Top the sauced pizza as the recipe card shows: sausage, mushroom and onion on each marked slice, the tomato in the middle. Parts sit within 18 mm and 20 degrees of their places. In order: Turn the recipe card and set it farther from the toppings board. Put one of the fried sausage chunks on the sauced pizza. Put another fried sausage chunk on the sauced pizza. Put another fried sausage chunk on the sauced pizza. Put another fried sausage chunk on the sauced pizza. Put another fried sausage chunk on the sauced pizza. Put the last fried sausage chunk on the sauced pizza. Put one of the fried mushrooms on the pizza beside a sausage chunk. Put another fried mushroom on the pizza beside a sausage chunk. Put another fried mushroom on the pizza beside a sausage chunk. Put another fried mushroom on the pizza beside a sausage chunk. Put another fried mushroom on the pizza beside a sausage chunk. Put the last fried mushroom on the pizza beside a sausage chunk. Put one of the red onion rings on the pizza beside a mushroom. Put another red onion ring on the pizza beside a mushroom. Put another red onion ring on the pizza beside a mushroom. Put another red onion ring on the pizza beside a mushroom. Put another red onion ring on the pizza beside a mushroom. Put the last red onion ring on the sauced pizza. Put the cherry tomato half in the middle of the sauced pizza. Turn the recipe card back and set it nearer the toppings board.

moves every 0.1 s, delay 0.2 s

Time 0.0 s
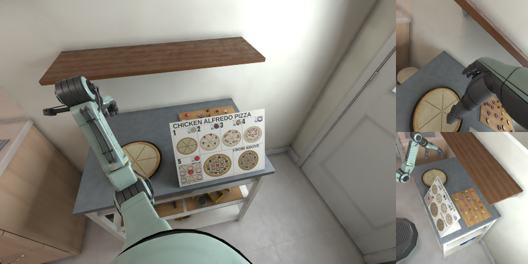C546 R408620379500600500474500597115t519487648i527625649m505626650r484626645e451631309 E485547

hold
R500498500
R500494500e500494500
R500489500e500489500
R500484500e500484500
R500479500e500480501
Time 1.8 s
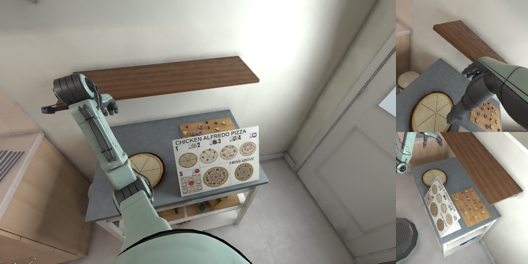C546 R408618379500600500474500597115t519487648i527625649m505626650r484626645e450631310 E485547

R500481500e500481500
R500481500e500481500
R500480500e500480500
R500480500e500480500
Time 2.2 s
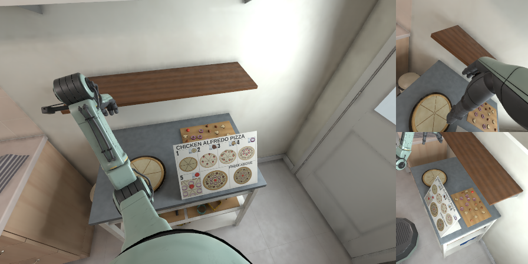C546 R408618379500600500474500597115t519487648i527625649m505626650r484626645e450631310 E485547

R500481500e500481500
R500483500e501482499
R500486500e502484497
R500491500e502489498
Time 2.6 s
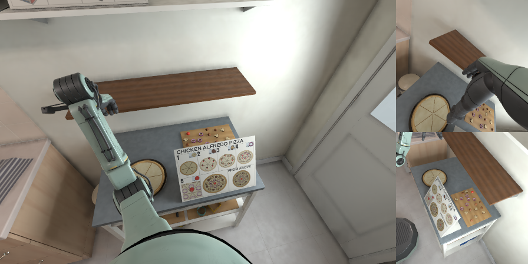C546 R408618379500600500474500597115t519487648i527625649m505626650r484626645e450631310 E485547

hold
hold
hold
hold
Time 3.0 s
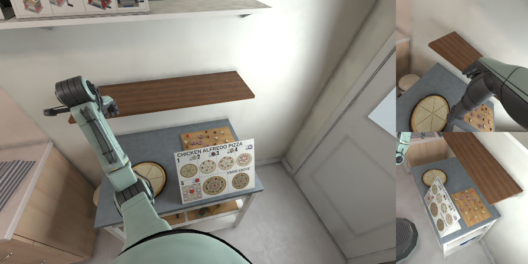C546 R408620379500600500474500597115t519487648i527625649m505626650r484626645e451631309 E485547

hold
R499501499500499500500t500502501i500498501m500498500r500498500
R496504498499497500500t500505501i500495501m500494500r500495500
R492509497498494500500t500508501i500492501m500491500r500491500
R489513496497491500500t500510500i500491500m500490500r500490500
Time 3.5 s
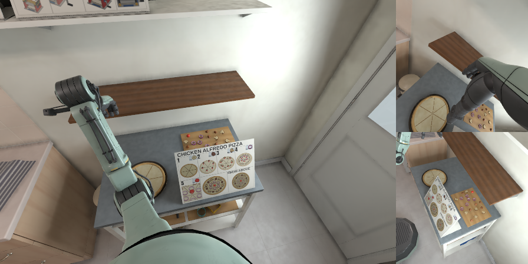C546 R407620379500600500474500596115t519488648i527625649m505625650r484626645e451631309 E485547

R487517495495488500500t500510500i500490500m500490500r500489500
R485521494494486501500t500510500i500490500m500490500r500490500
R486524493494485502500t500510500i500490500m500489500r500490500
R488526493494485503500t500511500i500490500m500489500r500489500
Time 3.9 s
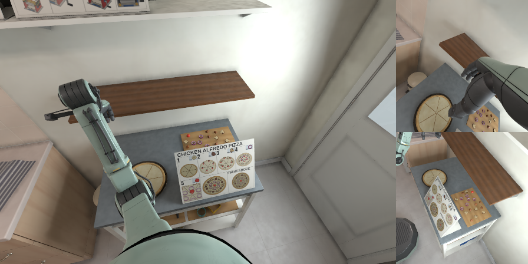C546 R403626377501600495461505592095t520499649i527613650m505613650r484614645e451632309 E485547

R492527495493485504500t500511500i500490500m500489500r500489500
R497527498492485506500t500503500i500499500m500499500r500495500
R507528503491487508500t500512499i500495499m500497499r500497500
R518528508491489510500t499500500i500498500m500497500
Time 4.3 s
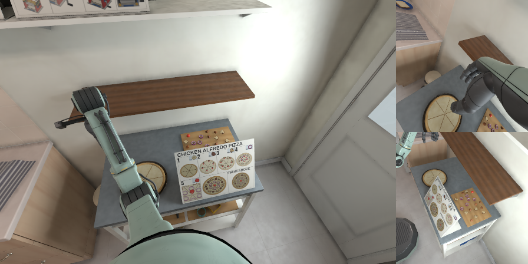C546 R397637374500599485440512579068t520512649i527600650m505600650r484600645e455634308 E485547

R531525516492493511500t499500500i500499500m500499500
R542521523493498511500t501508500i500494500m500496500r500499500
R549516525495502510500t501500500i500499500m500499500
R550511524496504509500t500499500
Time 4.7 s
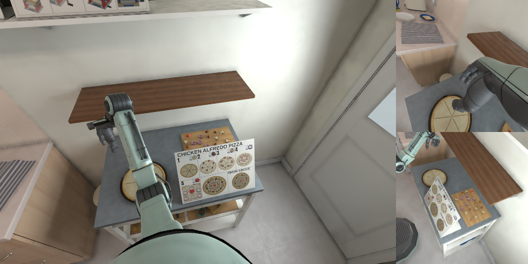C546 R404649377491596472426513566061t519516649i527597650m505597650r484597645e466638311 E485547

R550508523497505507500
R550506522498507505500
R551505520499508504500
R551504518500508504500
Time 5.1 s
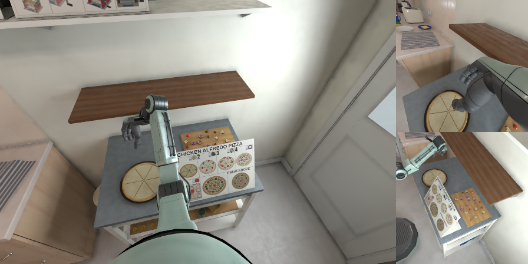C546 R424654387477591466428507569059t519517649i527595650m505595650r484597645e480639314 E485547

R551503516500508504500
R552502515499508503500
R553502513499509502500
R553502511500509502500
